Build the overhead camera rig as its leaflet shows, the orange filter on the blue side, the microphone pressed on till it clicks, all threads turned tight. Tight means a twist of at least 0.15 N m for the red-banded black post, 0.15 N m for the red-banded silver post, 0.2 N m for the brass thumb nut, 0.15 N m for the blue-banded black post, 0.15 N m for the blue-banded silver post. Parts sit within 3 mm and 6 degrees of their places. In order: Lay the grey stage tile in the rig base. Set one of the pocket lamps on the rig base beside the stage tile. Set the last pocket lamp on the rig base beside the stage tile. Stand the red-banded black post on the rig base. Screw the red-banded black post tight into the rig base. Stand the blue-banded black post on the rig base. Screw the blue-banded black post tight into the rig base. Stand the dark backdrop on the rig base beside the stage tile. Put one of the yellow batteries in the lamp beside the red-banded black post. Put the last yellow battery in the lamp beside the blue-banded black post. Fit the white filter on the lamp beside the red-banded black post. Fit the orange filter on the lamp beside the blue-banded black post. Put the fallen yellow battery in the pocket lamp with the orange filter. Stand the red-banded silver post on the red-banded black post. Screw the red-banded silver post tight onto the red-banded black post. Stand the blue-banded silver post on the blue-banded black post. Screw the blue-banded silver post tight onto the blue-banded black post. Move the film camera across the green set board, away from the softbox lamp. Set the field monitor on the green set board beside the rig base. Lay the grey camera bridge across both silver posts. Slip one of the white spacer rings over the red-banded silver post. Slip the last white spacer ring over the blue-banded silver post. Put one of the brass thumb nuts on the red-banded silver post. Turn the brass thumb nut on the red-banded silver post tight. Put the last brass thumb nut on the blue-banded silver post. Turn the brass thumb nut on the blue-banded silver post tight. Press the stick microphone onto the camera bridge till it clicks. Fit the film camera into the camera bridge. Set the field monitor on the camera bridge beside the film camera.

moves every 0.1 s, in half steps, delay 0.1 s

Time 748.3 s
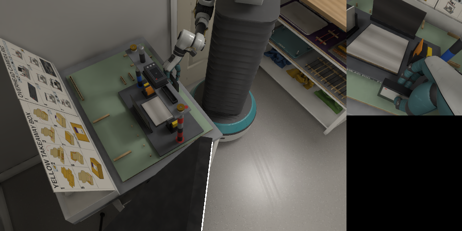C558 R494771467513597477413500451020t515530625i524565625m506564626r490540566l478539560e537737564

Rt500505500i500496500m500494500
Rt499503500i500496500m500494500
Rt500500499i500495500m500500499
Ri500495500
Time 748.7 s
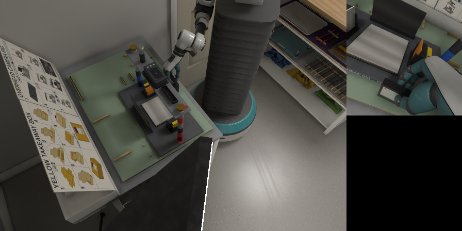C558 R494771467512597477413500451013t515532625i524561625m506560626r490540566l478539560e537737564

Rt500510497i499498499m500495498
Rt502522493i498494497m500489496r500500498l501501498
Rt503530488i498490495m499486494r500500497
Rt503530488i498487495m499484493r500500497l501500497
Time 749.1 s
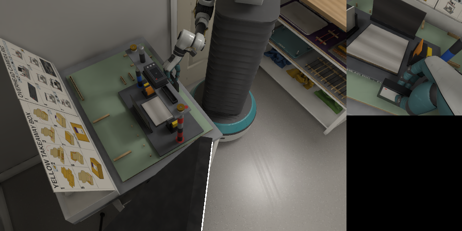C558 R494771467512597477413500451011t516534624i523560625m507559625r490540565l479539558e537737564

Rr500500497l501500497
Rr500500497
Rm498484492r500500497l500500498
Rr500500497l500500498
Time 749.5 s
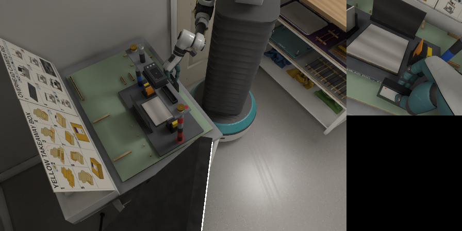C558 R494771467512597477413500451010t516535624i524560625m508559626r490540561l479540555e537737564

hold
Rt502528488r500501497l500501498
R501484498
R501460498
R502444494502492501500r499501499l500501499
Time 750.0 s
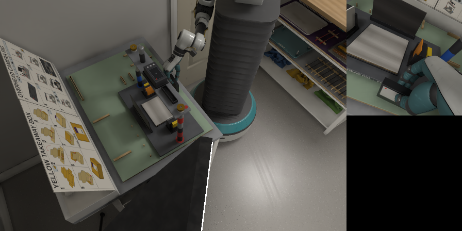C558 R494770467513597478413500451010t516535624i524560625m508559626r490541557l479540552e537737564

R507444488505478504500
R511452481505466506500
R514458478507462508500r500502499l500501499
R514462478508462509500
